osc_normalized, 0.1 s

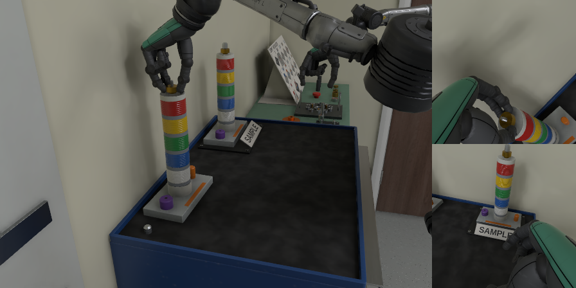R 426 -252 171, 7 49 -87, 99 -14 0, 39, tips 15 9 125, 15 84 126, 6 44 74, -10 40 66, -21 39 59. L 686 148 259, 0 1 -100, -97 25 0, 17, tips 16 -31 124, 24 -63 125, 6 -63 125, -10 -42 56, -22 -41 51. Base. Camera 399 823 461, 26 -87 -41, -96 -28 -3

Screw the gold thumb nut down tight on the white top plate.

[0.000, 0.000, 0.000, 0.000, 0.000, 0.000, 0.18, 0.000, 0.000, 0.000, 0.000, 0.000, 0.000, 0.000, 0.000, 0.000, 0.000, 0.000, 0.000, 0.000, 0.000, 0.000, 0.001, 0.003, 0.004, 0.002, -0.004, -0.116, 0.96, 0.000, 0.000, 0.000, 0.000, 0.000, 0.000, 0.000, 0.000, 0.000, 0.000, 0.000, 0.000, 0.000, 0.000, 0.000, 0.000, 0.000, 0.000]
